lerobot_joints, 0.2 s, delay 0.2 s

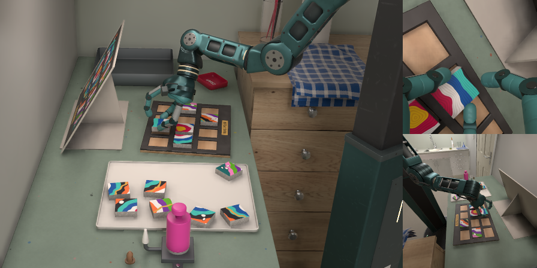R joints -26 22 69 35 -98 25, 467 297 50, 32 44 -84, 95 -18 27, 48, tips 0 -36 152, 22 12 149, -32 18 152. Torso joints 802. Base. Camera -825 1038 850, 71 -50 -50, -55 -83 5
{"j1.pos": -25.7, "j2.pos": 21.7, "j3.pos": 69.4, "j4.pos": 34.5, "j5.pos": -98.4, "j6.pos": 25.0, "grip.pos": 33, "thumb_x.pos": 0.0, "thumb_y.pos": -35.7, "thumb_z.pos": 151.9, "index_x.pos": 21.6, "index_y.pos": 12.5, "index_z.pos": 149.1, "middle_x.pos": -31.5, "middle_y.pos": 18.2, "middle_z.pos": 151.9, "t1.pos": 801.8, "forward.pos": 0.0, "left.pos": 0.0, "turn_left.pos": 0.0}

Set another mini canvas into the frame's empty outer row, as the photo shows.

{"j1.pos": -25.7, "j2.pos": 22.3, "j3.pos": 66.3, "j4.pos": 34.3, "j5.pos": -96.6, "j6.pos": 23.1, "grip.pos": 22, "thumb_x.pos": 0.0, "thumb_y.pos": -27.3, "thumb_z.pos": 149.7, "index_x.pos": 21.2, "index_y.pos": 12.4, "index_z.pos": 148.4, "middle_x.pos": -20.5, "middle_y.pos": 11.8, "middle_z.pos": 148.5, "t1.pos": 801.8, "forward.pos": 0.1, "left.pos": 0.0, "turn_left.pos": 0.0}
